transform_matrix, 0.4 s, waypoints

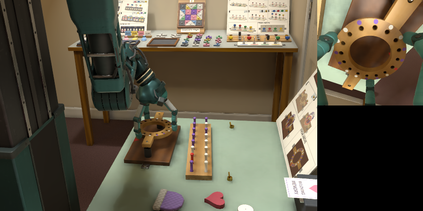R 95 379 69, 1 0 -100, -100 0 -1, 117, tips 0 -66 154, 58 33 153, -58 33 152. Base. Camera 336 -643 595, -19 90 -40, 98 19 -5
matrix: 0.002 -1.000 0.009 0.095 -1.000 -0.002 0.003 0.379 -0.003 -0.009 -1.000 0.069; gripper: 0.117; thumb: 0.000 -0.066 0.154; index: 0.058 0.033 0.153; middle: -0.058 0.033 0.152
base: 0.000 0.000 0.000

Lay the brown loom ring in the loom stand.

matrix: 0.010 -1.000 0.009 0.095 -1.000 -0.010 0.003 0.379 -0.003 -0.009 -1.000 0.066; gripper: 0.102; thumb: 0.000 -0.047 0.154; index: 0.027 0.013 0.151; middle: -0.027 0.015 0.151
